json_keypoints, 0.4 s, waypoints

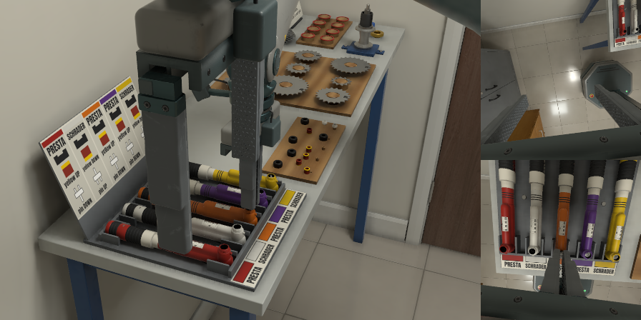R 494 68 918, 0 0 -100, -6 -100 0, 5. L 360 500 1252, 0 0 -100, 0 -100 0, 128. Base. Camera 179 886 1542, 32 -79 -53, -92 -38 1
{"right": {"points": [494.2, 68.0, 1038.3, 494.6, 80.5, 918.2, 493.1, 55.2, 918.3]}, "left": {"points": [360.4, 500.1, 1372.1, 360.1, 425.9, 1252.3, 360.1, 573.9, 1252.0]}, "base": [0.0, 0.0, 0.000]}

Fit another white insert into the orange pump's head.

{"right": {"points": [494.3, 67.6, 1032.7, 498.9, 78.1, 912.7, 489.8, 57.3, 912.7]}, "left": {"points": [360.0, 499.9, 1372.2, 359.9, 425.8, 1252.3, 359.9, 573.8, 1252.1]}, "base": [0.0, 0.1, 0.000]}
